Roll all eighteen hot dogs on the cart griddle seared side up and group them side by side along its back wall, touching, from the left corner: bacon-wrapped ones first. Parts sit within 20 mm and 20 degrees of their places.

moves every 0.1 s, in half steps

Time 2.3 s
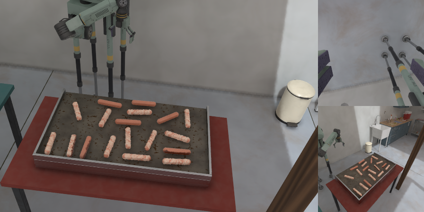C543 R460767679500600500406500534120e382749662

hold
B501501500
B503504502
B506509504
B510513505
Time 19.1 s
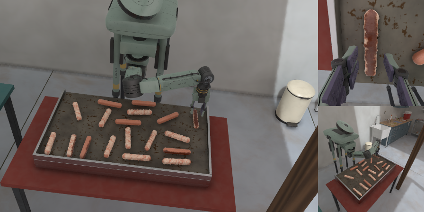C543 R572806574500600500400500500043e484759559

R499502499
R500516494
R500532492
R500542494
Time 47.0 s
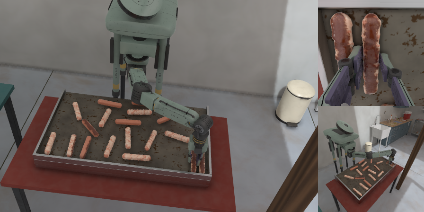C543 R564817499500600500400500508028e495766557

R514502498500502500512e517498504
R510502499
hold
hold
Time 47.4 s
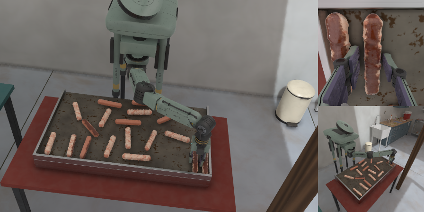C543 R566817499499600500400499509040e498766557

hold
hold
R497500500499498499500
R494494500
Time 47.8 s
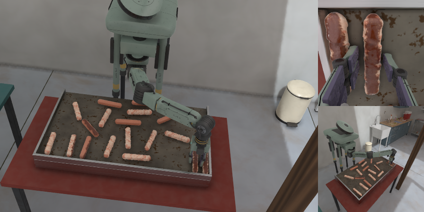C543 R566817499500600500400500508040e497766557

R494468500
R497442503500498500460
R498432507500490500500
R495440513500482500500
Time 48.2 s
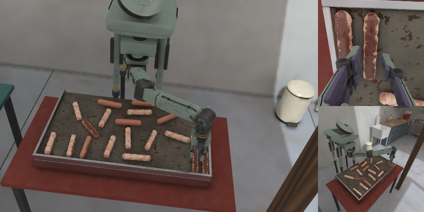C543 R565806500500600500400500503029e498763558

R491454519500472500500e487472509
R486470529501464501500e473474509
R481482536501462501500
R481490542500462500500
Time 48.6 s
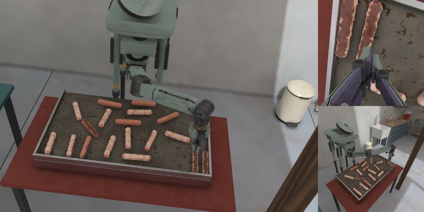C543 R562800506500600500402500478000e493758560

R478494544500460500500
R478494544501460499500
R480496543503462500500
R480500543501460501500e459492505
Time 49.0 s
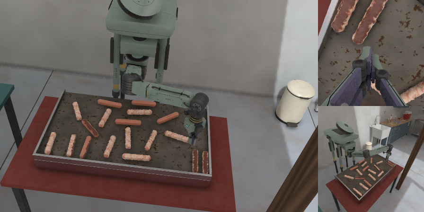C543 R558799515500600500412500452000e482756560

R481500544501460501500e460492507
R481500544501462499500e460494507
R480500543503462500500
R480502543501462501500
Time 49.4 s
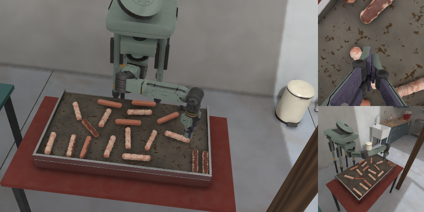C543 R554799524500600500429500429000e474755562

R480502543501462501500
R480502543500462500500
R481504539501462499500e469504504
R484504533501462501500e474504505
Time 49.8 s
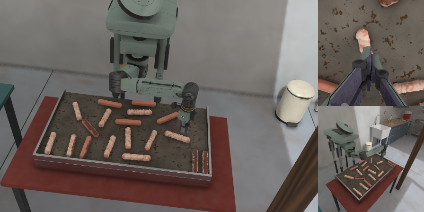C543 R550800533501600500451500413000e466756563

R489504526501466501500e483506502
R492506518501474501500
R497504508501486499500
hold
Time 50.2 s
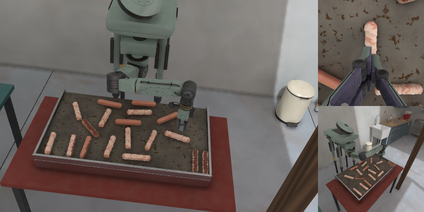C543 R548800536500600500466500406000e463757563

R499500499500500500500
hold
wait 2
R498514504507500499500
R495528510514500495500
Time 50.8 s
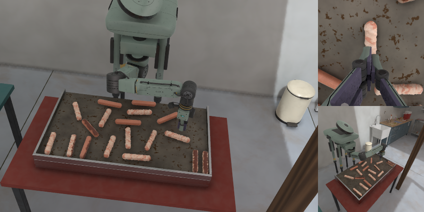C543 R548801536500600501466501406000e463758562

R494538511517500492500
R494534511516500494500
R494530511514500495500e487524495
R495526510513500496500
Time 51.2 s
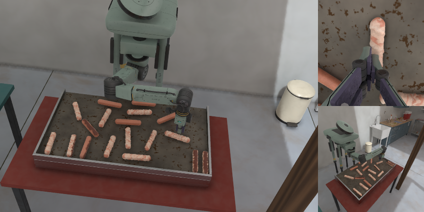C543 R547808539505599513466514407000e460765561

R497524506509500498500
R499522501
R497514497
R496506490
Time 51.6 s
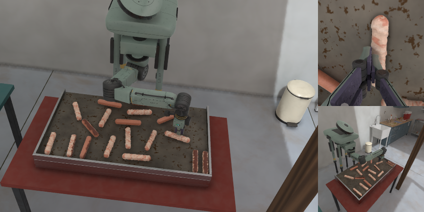C543 R546812539506598517466518408000e459767560

R490506471
R484508455
R481510450e504506496
R482510454e503504497
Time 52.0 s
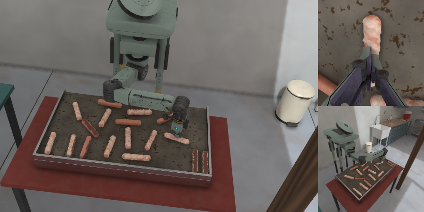C543 R544812532506598517466518408000e459769560

R490500471e503498500
R498486491
R509486522
R515494540
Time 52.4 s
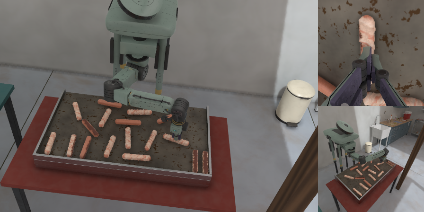C543 R543811530506598517466518408000e460768560

R511508533
R504514510
R500512497
R496506490
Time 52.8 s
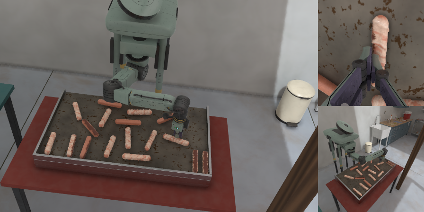C543 R544812534506598516466517408000e459768560

R490506471e500500500
R482508454e501504499
R481510447e503508497
R482510454e504510496
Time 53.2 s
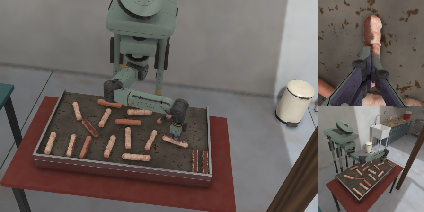C543 R542812526506598517466518408000e460769559

R490500471e504500499
R496486490499500501540e503490503
R500476506490500504540
R499476514481500506540
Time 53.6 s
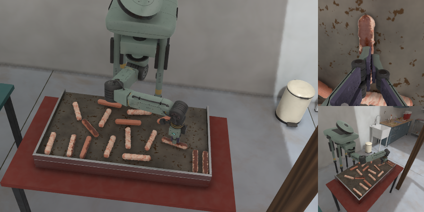C543 R540810523505599514466515407003e461767560

R501478518477500507540
R501480518478500509500
R499488511486500505500
hold
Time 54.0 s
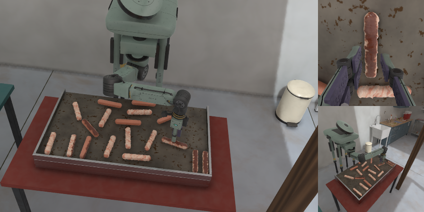C543 R540806527500600500466500406036e459761562

R500500500
hold
hold
hold
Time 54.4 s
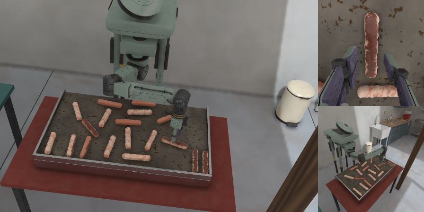C543 R540806527500600500466500406043e459761562

R503516497
R504534496
R503544497e500514494
R501542499500500500484
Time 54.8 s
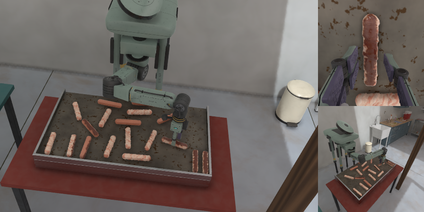C543 R541813526500600500466500406043e459764561

R500532500
R500524500
R500514500
hold
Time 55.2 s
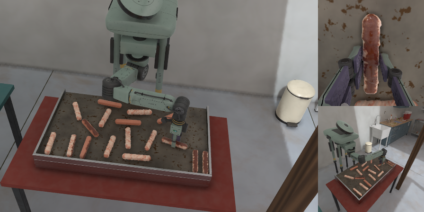C543 R541816526500600500466500406028e458766561

R500504500501500501497
hold
hold
hold
R500474500
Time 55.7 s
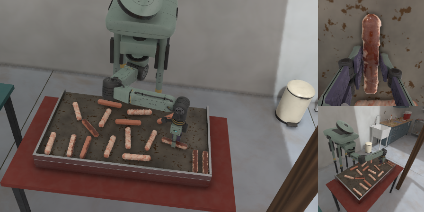C543 R541817526500600500466500406028e458766561

R500446500e505474509
R501440499499508499500e508468509
R502458496500518500500e508476506
R505474487500530500500e514480503
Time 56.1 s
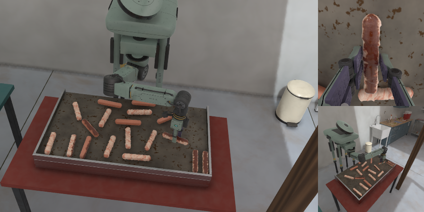C543 R541807526500600500460500408028e460761562

R506484483500536500500
R509488481500540500500
R511492479500540500500
R512494478500538500500
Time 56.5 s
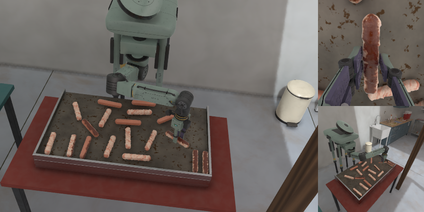C543 R543804522500600500437500422028e464759562

R511496476500538500500e518490499
R511496476500540500500e520488501
R511498476500540500500
R509500478500540500500
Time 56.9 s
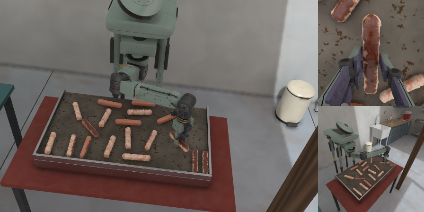C543 R545804517500600501418500443028e468757562

R511500476499540499500
R511500476497540500500
R511502476499538501500e521496500
R509504478500538500500e523494498
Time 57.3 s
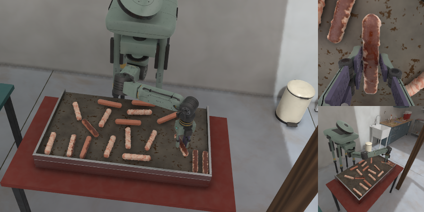C543 R548804512500600500405500469028e473757561

R511504479500538500500
R511504479500540500500
R508506482500538500500
R505510487499532499500e509518489
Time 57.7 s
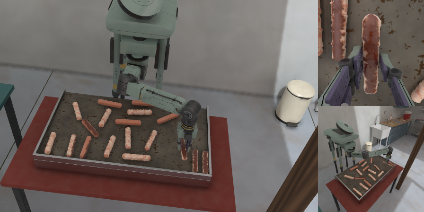C543 R550805508500600501400500496028e477757560

R503510492497526500500e502522490
R503508497500514500500e500514494
R501502499
hold
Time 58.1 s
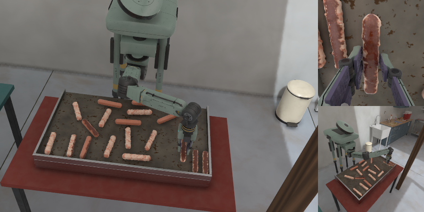C543 R550807507500600500400500508028e477760559

hold
R515512475
R529524455
R526542460499500501500
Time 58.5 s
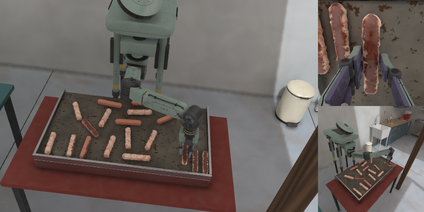C543 R553809503500600501400500508028e483763557

R516550480
R513540494
R520522498
R520508498
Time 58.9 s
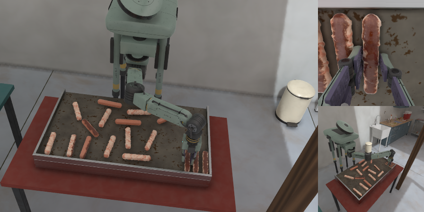C543 R556817500500600500400500508028e486767556

R517504498500500500512e514500503
R510504499e508496503
hold
hold
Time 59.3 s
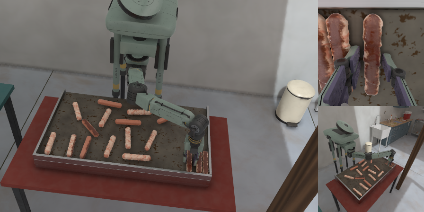C543 R559817500500600500400500508040e489767556

hold
hold
R497500500
R494496500
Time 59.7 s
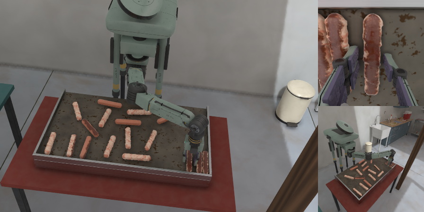C543 R559817500500600500400500508040e489767556

R494470500
R496442501500500497460
R490428507499502499500
R477432513500506500500e485462513
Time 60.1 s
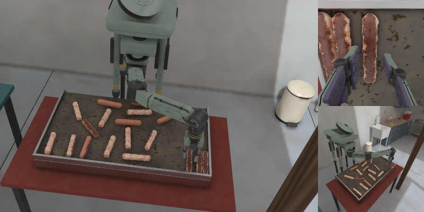C543 R557808500501600499400501508035e488763557

R456450524501508501500
R440466533500510500500
R422480542500510500500
R414488546503510500500e397480527
